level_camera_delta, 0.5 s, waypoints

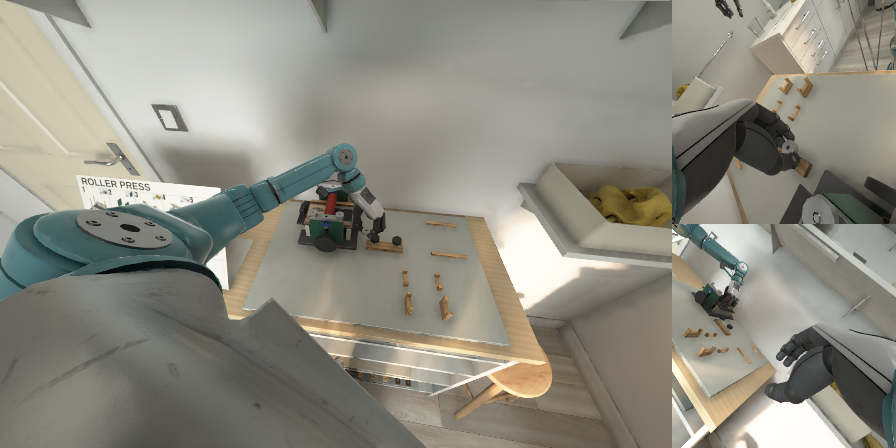R 499 338 45, -11 88 45, -21 -47 86, 40, tips 15 19 125, 24 74 126, 6 74 125. L 90 497 438, 0 100 1, -84 -1 55, 17, tips 15 -30 124, 24 -62 125, 7 -62 125. Base. Head 41 47. Camera 1502, 0 73 68, 100 0 0

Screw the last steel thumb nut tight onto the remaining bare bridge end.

R500500499500500500501t500500500i500500500m500500500 L471420542499432500485t502485496i498507497m499506498 B500500500 E499500
